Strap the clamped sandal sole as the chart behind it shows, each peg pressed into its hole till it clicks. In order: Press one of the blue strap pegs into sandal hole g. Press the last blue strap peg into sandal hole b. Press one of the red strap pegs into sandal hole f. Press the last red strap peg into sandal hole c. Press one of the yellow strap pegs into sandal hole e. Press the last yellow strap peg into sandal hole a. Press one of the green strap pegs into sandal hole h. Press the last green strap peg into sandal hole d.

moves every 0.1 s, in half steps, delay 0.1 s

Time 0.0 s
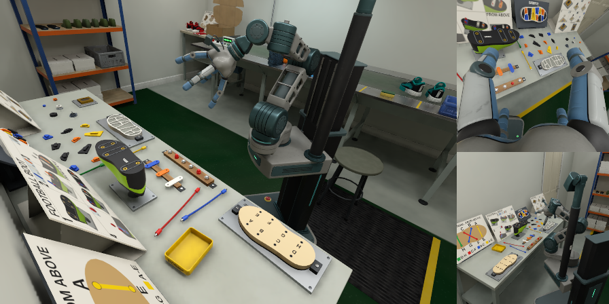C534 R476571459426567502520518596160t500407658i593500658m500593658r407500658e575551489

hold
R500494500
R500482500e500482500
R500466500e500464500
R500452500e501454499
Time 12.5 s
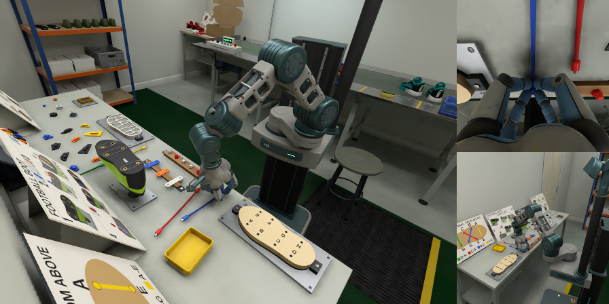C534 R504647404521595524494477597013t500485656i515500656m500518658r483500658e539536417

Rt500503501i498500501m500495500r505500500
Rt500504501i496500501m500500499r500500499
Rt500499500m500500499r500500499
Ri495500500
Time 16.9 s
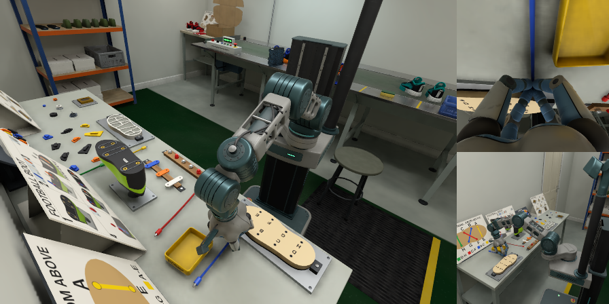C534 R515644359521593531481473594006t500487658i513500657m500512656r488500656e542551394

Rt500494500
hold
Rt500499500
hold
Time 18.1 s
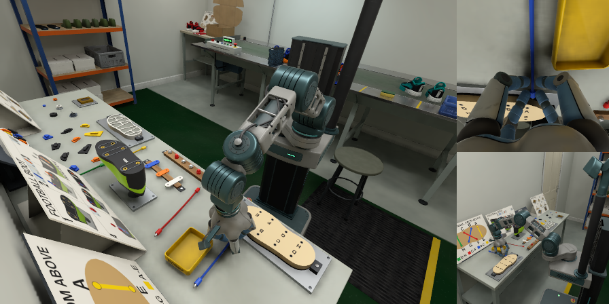C534 R514645358514597521482482597022t500479657i521500657m500521657r480500657e545547397

R499510501
R500506503499500501500
hold
R504500504t500501500i499500500m500499500r501500500
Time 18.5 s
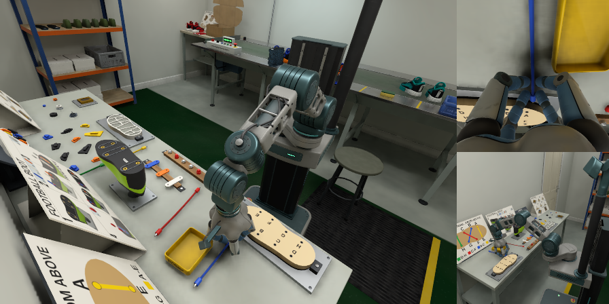C534 R513647357513597519482484597022t500479657i521500657m500521657r479500657e546547397

Rt500505500i495500500m500495500r505500500
hold
Rt500505500i495500500m500495500r505500500
Rt500502499i497500499m500497499r503500499
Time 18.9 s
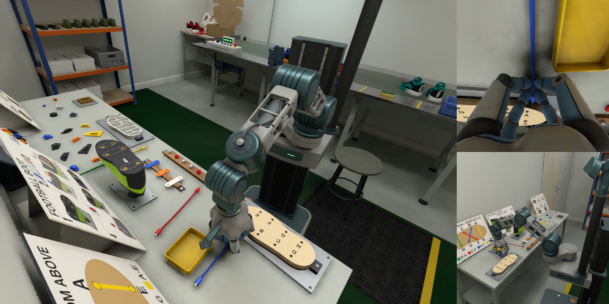C534 R514647357513597519482484597015t500483658i517500658m500517658r483500658e546546397

Rt500506497i492500496m500493496r508500496
Rt500505498i493500497m500493497r507500497
hold
hold
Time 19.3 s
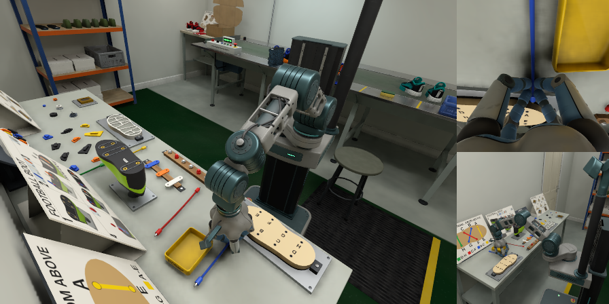C534 R514647357513597519482484597012t500484657i516500657m500516657r484500657e546546397

Ri493500497
Rt500505498
hold
R503492503497500500500
R503478503
R502468504490496499500m500493497r507500497
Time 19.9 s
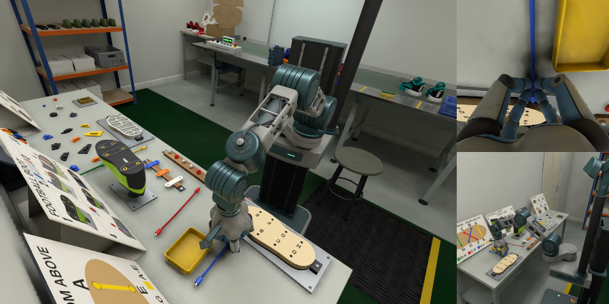C534 R514646357513597518482484597012t500485658i516500658m500516658r484500658e546546398

R502468504481490496500i492500497
R502468507474486495500t500505497i492500496m500492496r508500496
R502468507469484496500t500506497i490500496m500491496r509500496
R505466507466482496500t500507497i489500495m500490495r510500495
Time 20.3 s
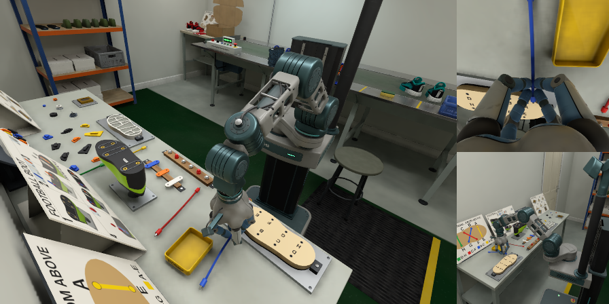C534 R514639357513599507476496597012t500484658i516500658m500516658r484500658e548539404

R507468507464482494500t500508496i488500494m500489494r511500494
R513472509466484496500t500509496i487500494m500488494r512500494
R520476511466484496500i487500493m500488494r512500494
R529480510465482497500
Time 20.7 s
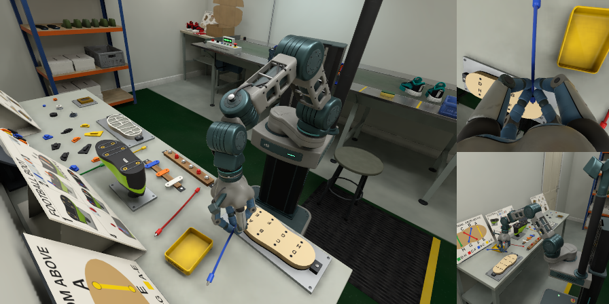C534 R515632358516597484464521591010t500485657i515500658m500515657r485500657e550532415

R533484511465484500500e501496528
R537488513465484500500e505500530
R542490514465484503500
R542490514465484503500
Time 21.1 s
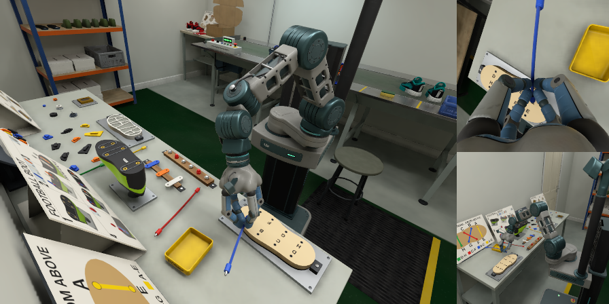C534 R522628359519590462453543577010t500485657i515500657m500515657r485500657e554528424

R542492514465486503500
R542492514463486504500
R543492515465486506500
R543492515465486506500
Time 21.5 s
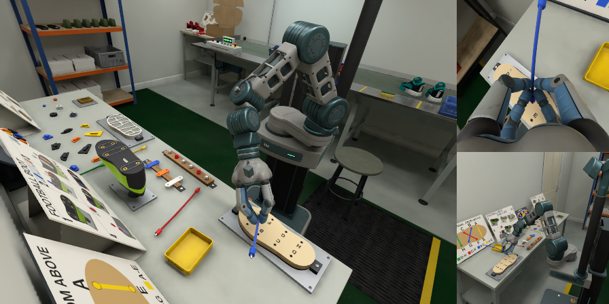C534 R531626360521578441443559558010t500486657i515500657m500515657r485500657e557526432

R543492512465488506500
R543492512463488507500
R544492514462488509500
R544494514462490509500
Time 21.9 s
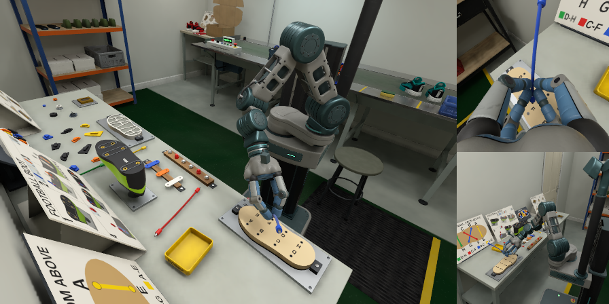C534 R540623362524562425435567535010t500486657i515500657m500515657r485500657e555528438

R543494512465490508500e465546511
R543494512465490508500e459550509
R541496511465490508500e451552503
R530516503473494508500e444560489
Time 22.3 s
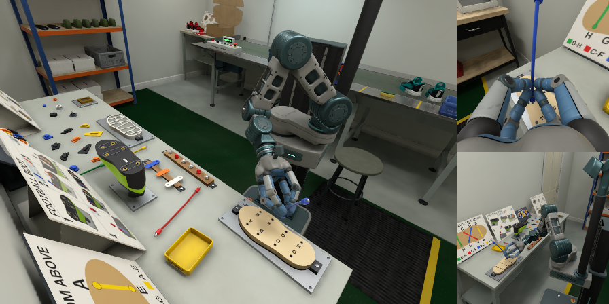C534 R548621363525544414429569515010t500486657i515500657m500515657r485500657e549535443

R522540493486496503500e441562473
R514548491494498500500e448556468
R504540496
R503524503
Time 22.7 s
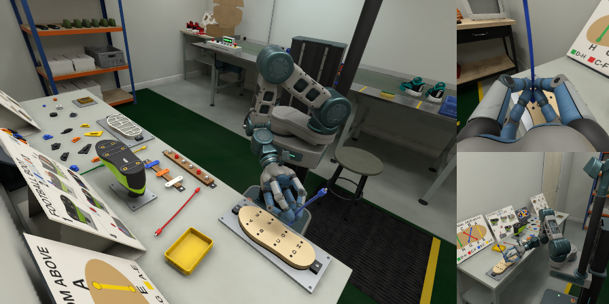C534 R553627362527531409426567501010t500486657i515500657m500515657r486500657e539546442

R503510503
hold
hold
hold
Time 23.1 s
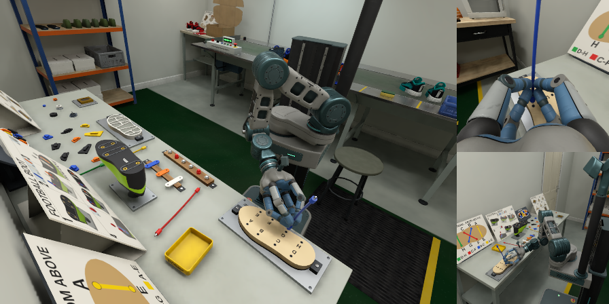C534 R553630362527531409426567501010t500486657i515500657m500515657r485500657e537549442

hold
hold
hold
hold
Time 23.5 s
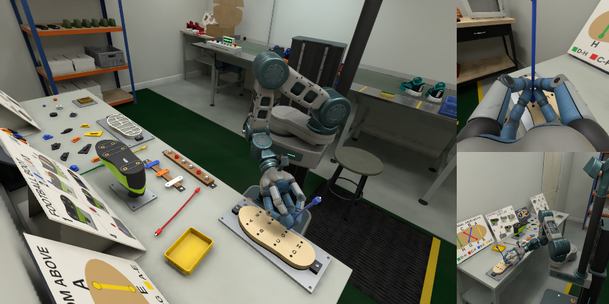C534 R553630362527531409426567501010t500486657i515500657m500515657r485500657e537549442

hold
hold
hold
hold
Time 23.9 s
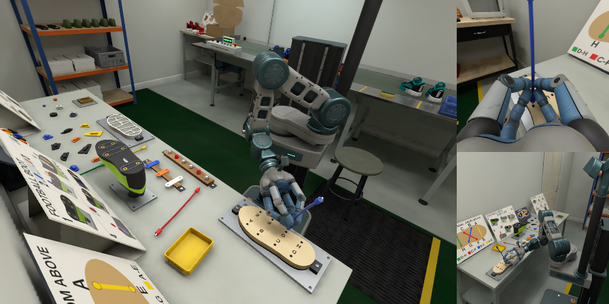C534 R554630362527531409426567501010t500486657i515500657m500515657r485500657e537549442

R499508504
R496514507
R497516506
R500512503
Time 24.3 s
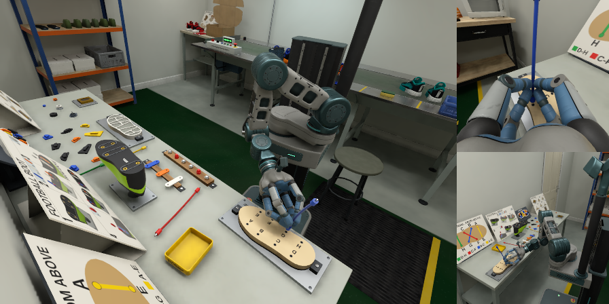C534 R553631362527531409426567501010t500486657i515500657m500515657r485500657e536551442

R503508500
R504508498
R504508498
R503508500
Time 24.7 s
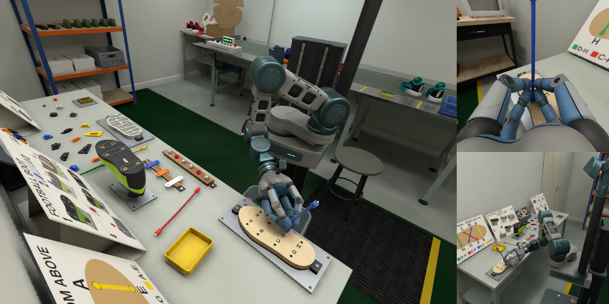C534 R553633362527531409426567501010t500486657i515500657m500514657r485500657e535553441

R502510504
R500512508
R499514510
R499516510
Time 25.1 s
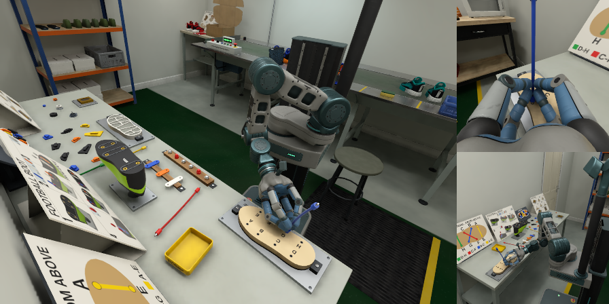C534 R553634362527530409426567500009t500485657i515500657m500514657r486500657e535554441

R500520508
R500524508
R500528508
R499530507
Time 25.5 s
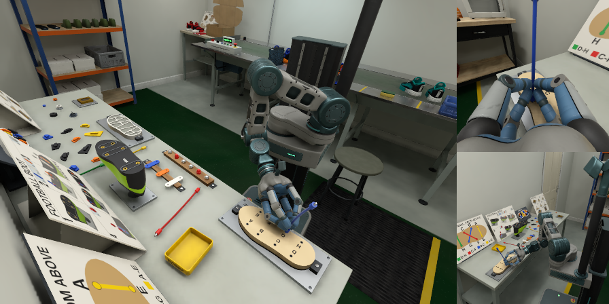C534 R553634363527529408426567499009t500485657i515500657m500514656r486500657e534556442

hold
R500524503
hold
hold
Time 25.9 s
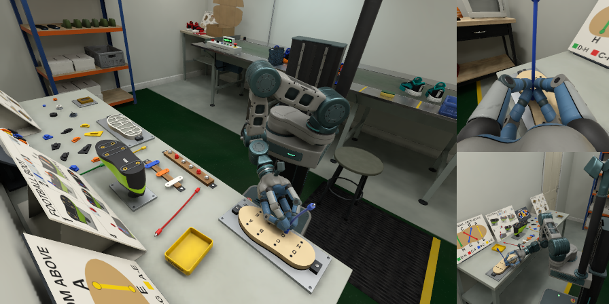C534 R553636363527529408426567499009t500486657i515500657m500514656r486500657e533557443

R501516501t500507496i489500494m500491495r510500495
R503512500t500505497i491500496m500493497r508500496
R503508500t500504498i493500497m500494498r506500497
R503504500i494500497m500496498r505500497
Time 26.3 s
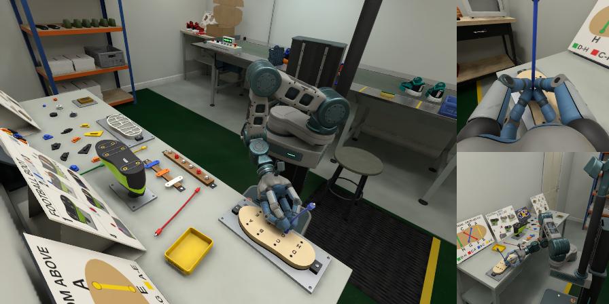C534 R553635363527530408426567500009t500485657i515500657m500514656r486500657e533556443

R503502500t500503499i495500498r504500498
R503498500m500497499
R503494500r503500498
R503494500t500502499i496500498
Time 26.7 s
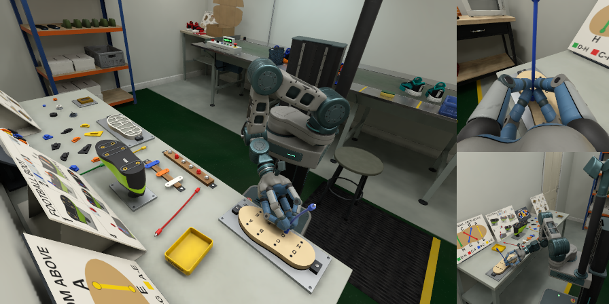C534 R553635363527531409426567501009t500485657i515500657m500514656r486500657e534554442

R503496500m500497499
Rr503500499
Ri497500499m500498499
hold
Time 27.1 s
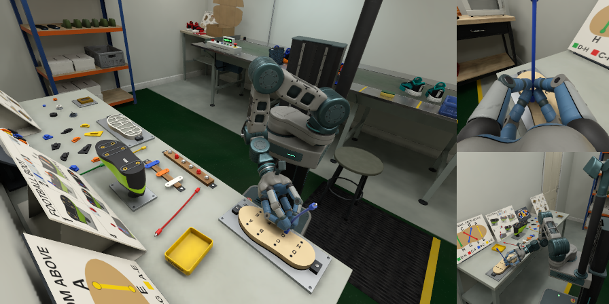C534 R553634363527531409426567501009t500486657i515500657m500514657r485500657e534553442

hold
hold
hold
Rt500501500i498500499m500498499r502500499
